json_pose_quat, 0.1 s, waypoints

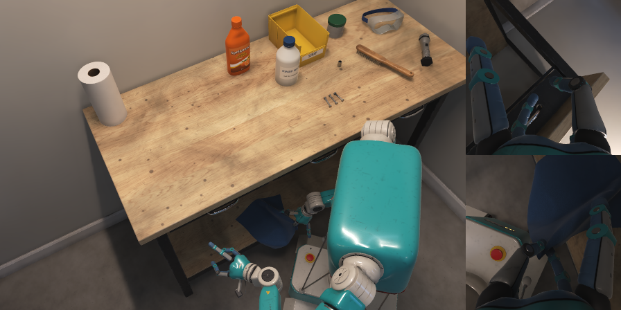R 277 -152 343, 32 14 -94, -33 -91 -25, 0, tips 0 -2 124, 87 0 116, 0 9 124, -86 0 117. L 498 236 742, 92 -23 -31, 25 97 2, 30, tips 0 22 123, 95 0 110, 0 -22 123, -95 0 110. Camera 240 684 2070, 20 -54 -82, -96 -29 -5
{"right": {"position": [0.277, -0.152, 0.343], "rotation": [0.100, -0.966, 0.189, -0.148], "gripper": 0.000, "thumb": [0.000, -0.002, 0.124], "index": [0.087, 0.000, 0.116], "middle": [0.000, 0.009, 0.124], "ring": [-0.086, 0.000, 0.117]}, "left": {"position": [0.498, 0.236, 0.742], "rotation": [0.583, 0.107, 0.802, -0.067], "gripper": 0.030, "thumb": [0.000, 0.022, 0.123], "index": [0.095, 0.000, 0.110], "middle": [0.000, -0.022, 0.123], "ring": [-0.095, 0.000, 0.110]}}

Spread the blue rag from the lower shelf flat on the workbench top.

{"right": {"position": [0.269, -0.136, 0.360], "rotation": [0.120, -0.970, 0.160, -0.136], "thumb": [0.000, 0.029, 0.097], "index": [0.083, 0.000, 0.119], "middle": [0.000, -0.029, 0.086], "ring": [-0.085, 0.000, 0.117]}, "left": {"rotation": [0.581, 0.105, 0.804, -0.070], "index": [0.096, 0.000, 0.109], "middle": [0.000, -0.021, 0.123], "ring": [-0.096, 0.000, 0.109]}}
